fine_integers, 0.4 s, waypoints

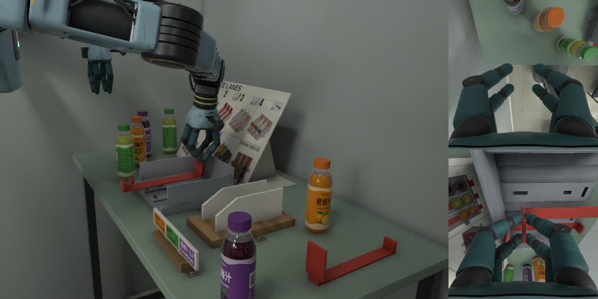R 521 -7 108, -3 19 -98, -100 0 3, 0, tips 19 -7 130, 19 8 131, -19 8 131, -19 -7 131. L 362 353 248, 0 0 -100, 0 -100 0, 30, tips 19 23 131, 19 -23 131, -19 -23 131, -19 23 131. Base. Camera 83 -885 397, 49 83 -27, 86 -50 1
52145,-654,10798,-21349,21302,2319,0,1856,-677,12998,1857,772,13115,-1857,774,13090,-1857,-684,13057,36246,35284,24774,31371,6,44,2992,1856,2322,13089,1857,-2290,13129,-1857,-2291,13129,-1857,2289,13126,0,0,0

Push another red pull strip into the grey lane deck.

52218,-748,9920,-21341,21303,2491,0,1856,2581,10464,1857,-3815,8220,-1857,-3821,8291,-1857,3726,8424,36242,35306,24763,31375,9,41,3031,1856,2266,13121,1857,-2328,13137,-1857,-2328,13137,-1857,2326,13134,7,-1,0
